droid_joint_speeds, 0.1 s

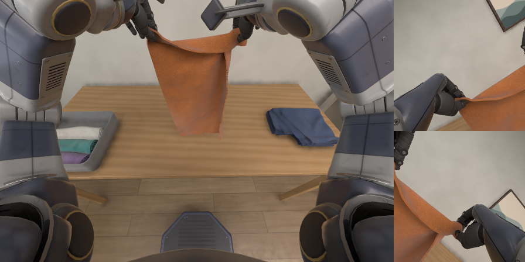R joints 30 104 -45 108 44 -103 48, 507 -110 1310, 59 -9 -80, 80 13 58, 1, tips 14 43 122, 22 59 125, 5 59 125, -13 54 122, -28 56 109. L joints 31 99 -39 110 45 -102 56, 506 112 1316, 59 -12 -80, -81 -3 -59, 0, tips 16 -39 125, 22 -50 126, 4 -51 127, -13 -47 122, -27 -49 109. Torso joints 570. Base. Head 0 52. Camera 109 0 1424, 62 0 -79, 0 -100 0

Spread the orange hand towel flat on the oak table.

[0.01, 0.09, -0.06, 0.16, 0.06, -0.17, -0.09, 1.00, 0.000, 0.000, 0.000, 0.000, 0.000, 0.000, 0.000, 0.000, 0.000, 0.000, 0.000, 0.000, 0.000, 0.000, 0.000, 0.12, 0.01, 0.02, 0.22, 0.13, -0.06, 0.19, 1.00, 0.000, 0.000, 0.000, 0.000, 0.000, 0.000, 0.000, 0.000, 0.000, 0.000, 0.000, 0.000, 0.000, 0.000, 0.000, -0.001, 0.000, 0.000, 0.00, 0.00, 0.00]
